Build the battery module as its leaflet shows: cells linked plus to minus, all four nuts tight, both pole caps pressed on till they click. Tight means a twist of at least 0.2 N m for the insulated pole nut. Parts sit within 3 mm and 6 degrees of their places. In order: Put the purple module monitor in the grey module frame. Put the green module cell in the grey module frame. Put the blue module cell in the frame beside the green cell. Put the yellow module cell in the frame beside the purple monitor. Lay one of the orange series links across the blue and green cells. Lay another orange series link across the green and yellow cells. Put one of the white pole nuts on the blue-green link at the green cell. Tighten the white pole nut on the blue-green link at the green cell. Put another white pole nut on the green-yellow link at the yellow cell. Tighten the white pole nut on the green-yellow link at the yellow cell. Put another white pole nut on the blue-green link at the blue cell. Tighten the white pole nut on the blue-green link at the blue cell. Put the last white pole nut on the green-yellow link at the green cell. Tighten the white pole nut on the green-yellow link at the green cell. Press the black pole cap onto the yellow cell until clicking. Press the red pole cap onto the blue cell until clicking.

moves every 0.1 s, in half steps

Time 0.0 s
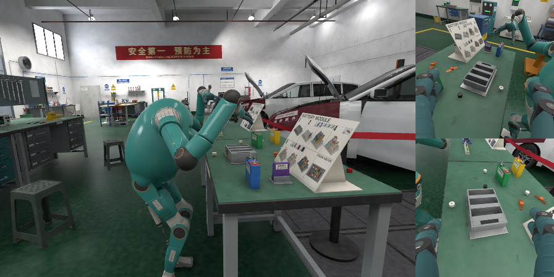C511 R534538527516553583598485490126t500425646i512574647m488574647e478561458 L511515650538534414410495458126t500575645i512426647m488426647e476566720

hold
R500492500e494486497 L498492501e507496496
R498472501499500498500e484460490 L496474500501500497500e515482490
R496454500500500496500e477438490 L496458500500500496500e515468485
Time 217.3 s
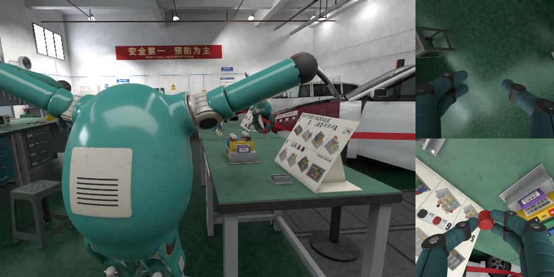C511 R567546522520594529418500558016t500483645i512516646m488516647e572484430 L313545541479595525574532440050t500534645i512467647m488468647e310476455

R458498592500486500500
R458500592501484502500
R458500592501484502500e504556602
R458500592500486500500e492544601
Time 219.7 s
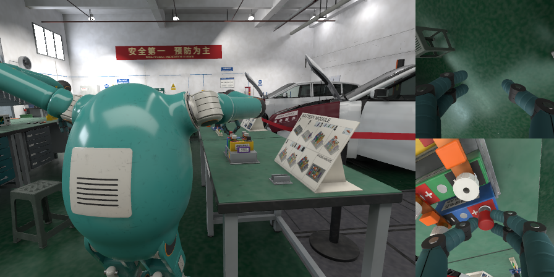C511 R534561593504594535403496523016t500483645i512516646m488516646e552517501 L313545541479595525574532440050t500534645i512467647m488468647e309476455

R500514500t500517493i500488496m500485495
R500516500
R500516500m500485494
R500516500
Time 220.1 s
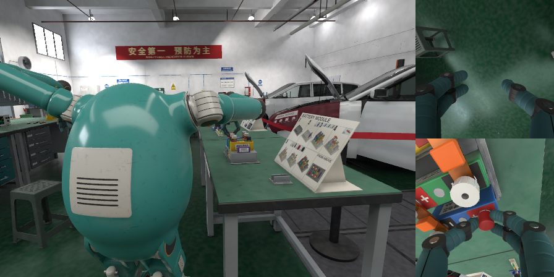C511 R534563593504593536403496523014t500484645i512515646m488516647e552519501 L313545541479595525574532440050t500534645i512467647m488468647e309476455

R499518498t500518492i500487495m500483493
Rt500520491i500486495m500482493
R500516500t500522490i500485494m500481492
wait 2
R500510500t500517493i500489496m500485494
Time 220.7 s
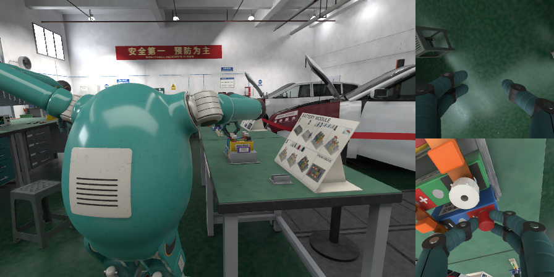C511 R534564593504593536403496524014t500484645i512515645m488515646e552519501 L313545541479595525574532440050t500534645i512467647m488468647e309476455

R500504500t500513495i500492498m500488496
R500498500t500510496i500495498m500490496e501490502
R499492498t500508497i500496499m500492497
Rt500507498i500497499m500493497
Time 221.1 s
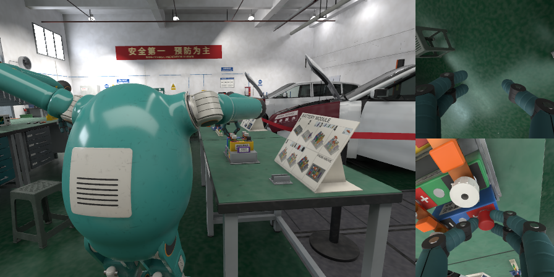C511 R534563593505594535403496524015t500484645i512515646m488516647e552518501 L313545541479595525574532440050t500534645i512467647m488468647e310476455

Rt500503499i500499500m500495498
Rt500504499
hold
R500496500t500504499m500496499
Rt500501500i500499500m500498500
R500498500t500499500i500501500m500501500
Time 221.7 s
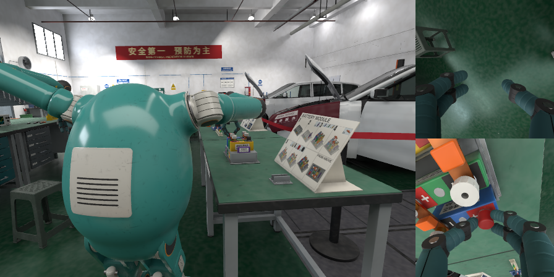C511 R534563593504594535403496523017t500482646i512516646m488517647e552518501 L313545541479595525574532440050t500534645i512467647m488468647e310476455

R500500500t500498500i500502500m500502500
Rt500497499i500504499m500504499
Rt500496500i500504500m500504500
R502496499t500497500m500504500
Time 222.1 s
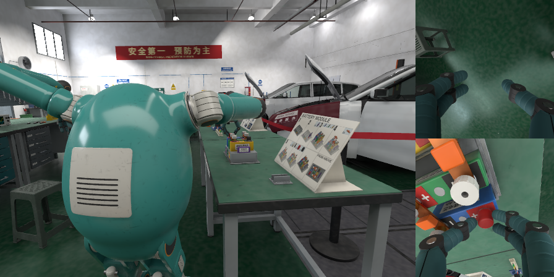C511 R534563593504593535403496523024t500479646i512519646m488520647e552517501 L313545541479595525574532440050t500534645i512467647m488468647e309476455

R505460497t500498500
R516424496499500498500t500496500i500504500m500504500
R547426491500500496500t500488500i500512500m500511500
R578450486499500494500t500484500i500517500m500516500
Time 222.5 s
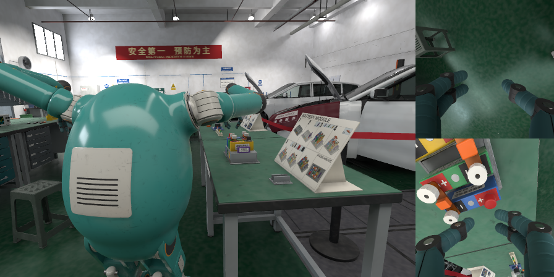C511 R539550592506593535403497523034t500474646i512524646m488525647e553512500 L313545541479595525574532440050t500534645i512467647m488468647e309476455

R594464485498502492500i500514500
R595466484498502492500
R597470483498502492500
R597472483498502492500
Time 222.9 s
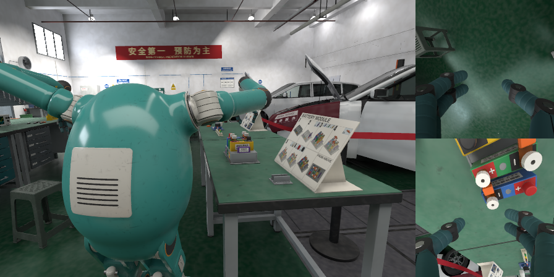C511 R560543588511593534403503524059t500461646i512537646m488538647e557507496 L313545541479595525574532440050t500534645i512467647m488468647e310476455

R595476484500502491500
R598482485499502489500
R595496484497502490500
R583508486498502492500
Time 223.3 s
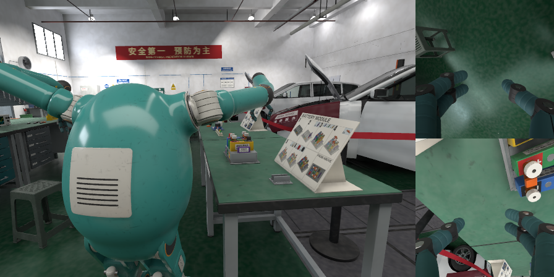C511 R581539585518593532404510525060t500461646i512538646m488538647e558504495 L313545541479595525574532440050t500534645i512467647m488468647e310476455

R552508491
hold
hold
hold
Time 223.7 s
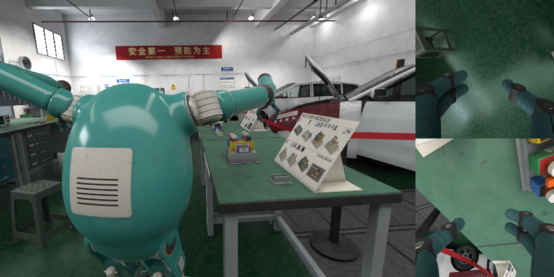C511 R588540583519593532404511526060t500461646i512538646m488538647e558504494 L313545541479595525574532440050t500534645i512467647m488468647e310476455

hold
hold
hold
hold
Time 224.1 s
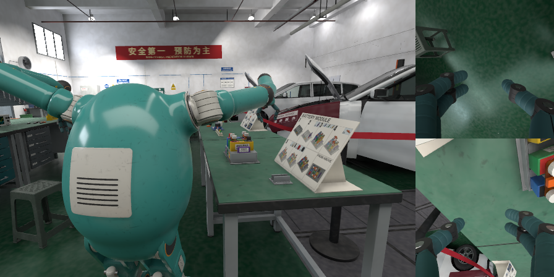C511 R588540583520593532404511526060t500461646i512538646m488538647e558504494 L313545541479595525574532440050t500534645i512467647m488468647e310476455

hold
hold
hold
hold
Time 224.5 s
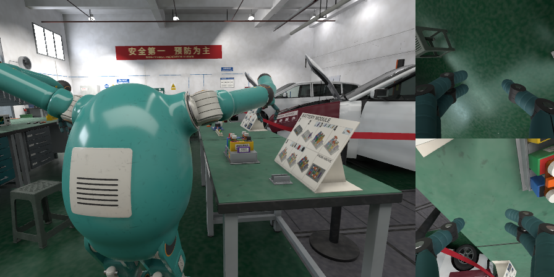C511 R588540583520593532404511526060t500461646i512538646m488538647e558504494 L313545541479595525574532440050t500534645i512467647m488468647e310476455

done
